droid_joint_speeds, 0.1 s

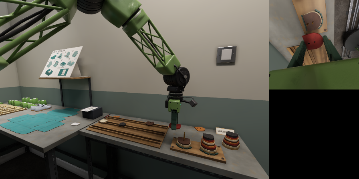R joints 15 46 89 0 46 51, 918 -225 92, 0 0 -100, -91 -41 0, 54. Torso joints 592. Base. Camera 408 -524 357, 65 75 -14, 76 -65 -2

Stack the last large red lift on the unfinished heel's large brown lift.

[0.12, 0.06, -0.18, 0.00, 0.12, -0.12, 0.56, 0.000, 0.000, 0.000, 0.00]
